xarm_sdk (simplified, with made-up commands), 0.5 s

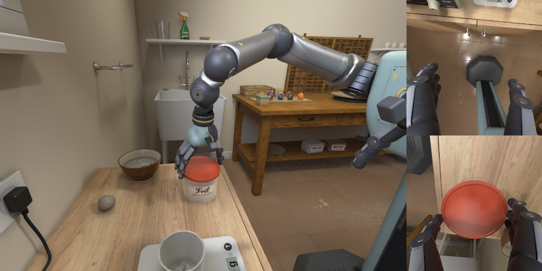R 650 -154 110, 3 -13 -99, 97 26 -1, 119, tips 0 -69 145, 23 70 148, 0 68 145, -23 69 148. L 393 182 249, 0 0 -100, 0 -100 0, 126, tips 0 76 145, 23 -74 147, 0 -74 147, -23 -74 147. Camera 717 367 413, -13 -92 -36, -99 14 1
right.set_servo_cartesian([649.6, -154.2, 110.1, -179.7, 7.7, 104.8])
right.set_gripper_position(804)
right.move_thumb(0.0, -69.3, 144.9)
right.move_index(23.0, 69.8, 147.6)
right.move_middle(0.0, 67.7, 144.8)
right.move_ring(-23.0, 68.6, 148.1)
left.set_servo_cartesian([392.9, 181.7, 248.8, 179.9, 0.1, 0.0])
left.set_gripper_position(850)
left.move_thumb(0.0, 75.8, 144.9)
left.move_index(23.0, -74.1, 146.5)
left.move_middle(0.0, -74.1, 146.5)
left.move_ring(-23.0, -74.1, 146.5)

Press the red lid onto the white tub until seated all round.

right.set_servo_cartesian([651.3, -161.9, 106.2, -179.5, 7.1, 104.8])
right.set_gripper_position(703)
right.move_thumb(0.0, -61.1, 147.9)
right.move_index(23.0, 69.4, 147.7)
right.move_middle(0.0, 51.9, 148.7)
right.move_ring(-23.0, 68.2, 148.2)
left.set_servo_cartesian([392.8, 181.7, 248.8, 179.9, 0.2, 0.0])
